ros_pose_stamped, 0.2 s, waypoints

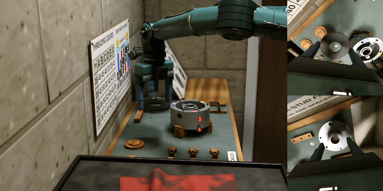R 611 -222 77, 0 0 -100, -7 -100 0, 72. L 564 87 139, 1 1 -100, -72 -69 -1, 93. Base. Camera 406 1196 505, 16 -94 -30, -99 -16 -3
right_pose: {position: {x: 0.6113, y: -0.2217, z: 0.0775}, orientation: {x: 0.999, y: -0.035, z: 0.000, w: 0.002}}
right_gripper: {position: 0.0724}
left_pose: {position: {x: 0.5638, y: 0.0866, z: 0.1390}, orientation: {x: -0.920, y: 0.393, z: -0.001, w: 0.004}}
left_gripper: {position: 0.0926}
base: {forward: 0.0000, left: 0.0000, turn_left: 0.000}

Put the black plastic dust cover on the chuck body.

right_pose: {position: {x: 0.6113, y: -0.2217, z: 0.0769}, orientation: {x: 0.999, y: -0.035, z: 0.000, w: 0.003}}
left_pose: {position: {x: 0.5204, y: 0.0497, z: 0.1379}, orientation: {x: -0.914, y: 0.405, z: 0.001, w: 0.001}}
left_gripper: {position: 0.0826}
base: {forward: -0.0001, left: 0.0001, turn_left: 0.000}
